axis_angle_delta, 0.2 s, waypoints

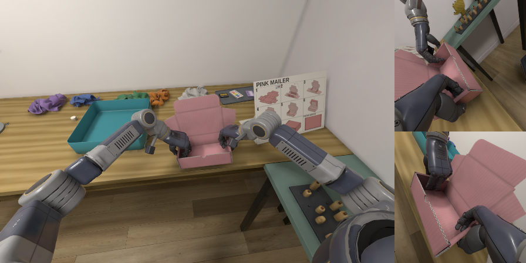R 535 -220 82, 4 -2 -100, 90 44 2, 13, tips 4 31 123, 22 58 123, 5 61 123, -10 43 56, -22 41 51. L 563 -27 41, 10 -2 -99, 15 99 0, 6, tips 14 -35 123, 24 -56 125, 6 -57 125, -10 -43 56, -22 -42 51. Base. Head -10 43. Camera 115 -16 602, 71 -13 -69, -18 -98 0

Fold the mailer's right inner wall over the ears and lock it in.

right position: 0.7 -0.5 -0.6; rotation: -0.09 -0.12 0.99 7.1; gripper: 0.0; thumb: 3.3 2.8 -1.1; index: 0.0 0.0 0.0; middle: 0.0 -1.5 -0.9; ring: 0.0 0.0 0.0; little: 0.0 0.0 0.0
left position: -0.1 0.3 -0.3; rotation: 0.84 0.54 0.01 0.5; gripper: 0.0; thumb: 0.1 -0.6 -0.2; index: -0.1 0.6 -0.2; middle: 0.0 0.6 -0.2; ring: 0.0 0.0 0.0; little: 0.0 0.0 0.0
base: 0.0 0.0 0.0
head: -0.1 0.0
